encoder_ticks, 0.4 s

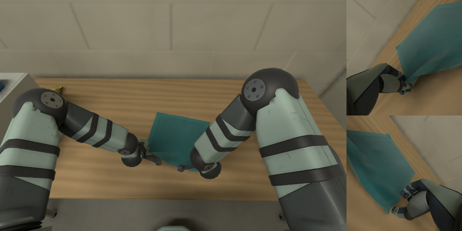R joints 113 -5 31 124 50 35 41, 414 -114 65, -4 0 -100, 98 -20 -4, 34, tips 13 16 105, 18 63 105, 3 62 105, -11 63 102. L joints 102 16 35 111 35 43 -4, 473 122 33, 1 -1 -100, -100 1 -1, 0, tips 14 -38 105, 19 -46 107, 3 -41 105, -10 -38 102. Torso joints 789. Base. Head 0 50. Camera 132 0 717, 64 0 -77, 0 -100 0
3332,1995,2405,3454,2614,2449,2510,34,13,16,105,18,63,105,3,62,105,-11,63,102,3211,2224,2451,3313,2447,2532,2001,0,14,-38,105,19,-46,107,3,-41,105,-10,-38,102,789,0,0,2048,2047,2621

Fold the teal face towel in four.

3288,1970,2409,3426,2623,2432,2543,33,13,17,105,18,62,105,3,62,105,-11,63,102,3211,2224,2451,3313,2447,2531,2001,0,19,-77,80,15,-19,93,5,-29,98,-10,-38,102,789,0,0,2048,2047,2619
